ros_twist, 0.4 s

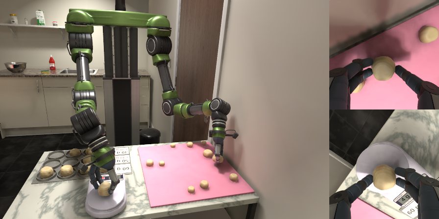R 747 -86 78, 0 0 -100, -71 -70 0, 40, tips 0 -29 146, 12 29 147, -12 28 147. L 596 419 52, 5 9 -99, 86 -50 0, 40, tips 0 28 145, 12 -29 146, -12 -29 147. Base. Camera 1361 -34 563, -92 22 -32, 22 97 4

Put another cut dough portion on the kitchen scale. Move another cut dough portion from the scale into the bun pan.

right_twist: {linear: {x: -0.121, y: -0.075, z: 0.010}, angular: {x: 0.00, y: 0.00, z: 0.00}}
right_gripper: {position: 0.036}
right_thumb: {thumb_x: 0.000, thumb_y: 0.003, thumb_z: -0.001}
right_index: {index_x: 0.000, index_y: -0.003, index_z: -0.002}
right_middle: {middle_x: 0.000, middle_y: -0.003, middle_z: -0.002}
left_twist: {linear: {x: 0.065, y: -0.205, z: 0.056}, angular: {x: 0.00, y: 0.00, z: -0.13}}
left_gripper: {position: 0.038}
left_thumb: {thumb_x: 0.000, thumb_y: 0.000, thumb_z: 0.000}
left_index: {index_x: 0.000, index_y: 0.000, index_z: 0.000}
left_middle: {middle_x: 0.000, middle_y: 0.000, middle_z: 0.000}
cmd_vel: {linear: {x: 0.000, y: 0.000}, angular: {z: 0.000}}
